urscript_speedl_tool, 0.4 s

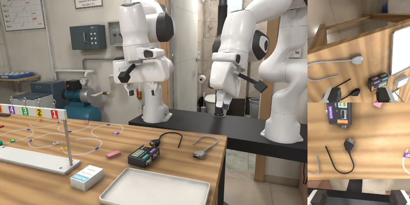R -45 164 764, 8 100 -3, -89 9 46, 80. L 198 189 656, -24 93 -28, -51 -37 -78, 45. Camera 348, -1 26 97, 100 4 0

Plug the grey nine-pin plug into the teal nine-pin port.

speedl(in_tool([0.073, -0.037, 0.068, 0.09, -0.01, -0.03]), a=5) # right
rq_move(0) # right
speedl(in_tool([-0.047, 0.014, 0.087, -0.26, 0.03, 1.16]), a=5) # left
rq_move(112) # left
